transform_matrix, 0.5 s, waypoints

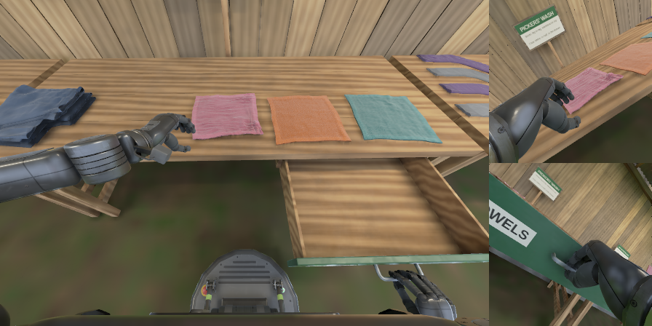R 136 -429 696, 75 0 -67, 67 1 75, 0, tips 15 42 123, 21 53 125, 4 51 125, -13 57 121, -29 56 109. L 471 161 908, 36 -29 -89, -90 12 -41, 38, tips 15 -20 124, 21 -73 125, 4 -73 125, -13 -74 121, -27 -76 109. Base. Head 0 47. Camera 146 -2 1262, 56 0 -83, 0 -100 0
right matrix: -0.004 0.666 0.746 0.136 1.000 0.009 -0.003 -0.429 -0.009 0.746 -0.666 0.696; gripper: 0.000; thumb: 0.015 0.042 0.123; index: 0.021 0.053 0.125; middle: 0.004 0.051 0.125; ring: -0.013 0.057 0.121; little: -0.029 0.056 0.109
left matrix: -0.229 -0.904 0.360 0.471 -0.949 0.124 -0.291 0.161 0.218 -0.408 -0.886 0.908; gripper: 0.038; thumb: 0.015 -0.020 0.124; index: 0.021 -0.073 0.125; middle: 0.004 -0.073 0.125; ring: -0.013 -0.074 0.121; little: -0.027 -0.076 0.109
base: 0.000 0.000 0.000
head: -0.001 0.822

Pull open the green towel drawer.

right matrix: -0.004 0.667 0.745 0.132 1.000 0.009 -0.002 -0.428 -0.008 0.745 -0.667 0.696; thumb: 0.019 0.071 0.108; index: 0.019 0.033 0.115; middle: 0.004 0.047 0.123; ring: -0.012 0.051 0.119; little: -0.026 0.049 0.106
left matrix: -0.229 -0.904 0.361 0.470 -0.948 0.124 -0.292 0.161 0.219 -0.409 -0.886 0.909; index: 0.021 -0.074 0.125; little: -0.028 -0.076 0.109
head: 0.001 0.821
